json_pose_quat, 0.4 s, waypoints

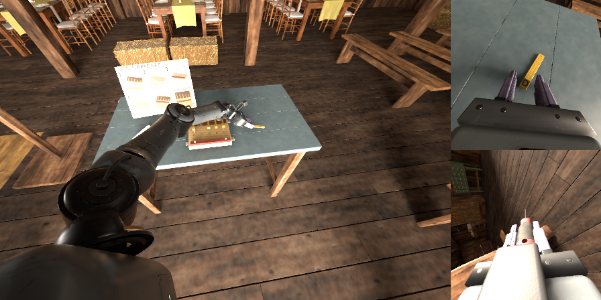R 115 -715 123, 12 -75 -65, -35 58 -74, 32. L 647 659 21, 76 -13 -64, -17 -99 0, 38. Head 64 53. Camera 192 67 709, 26 55 -80, 90 -43 0
{"right": {"position": [0.115, -0.715, 0.123], "rotation": [0.020, 0.187, -0.888, 0.420], "gripper": 0.032}, "left": {"position": [0.647, 0.659, 0.021], "rotation": [0.039, 0.902, -0.077, 0.423], "gripper": 0.038}, "head": [1.125, 0.919]}

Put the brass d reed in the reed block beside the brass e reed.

{"right": {"rotation": [0.020, 0.188, -0.888, 0.420], "gripper": 0.000}, "left": {"position": [0.647, 0.659, 0.020], "gripper": 0.000}}
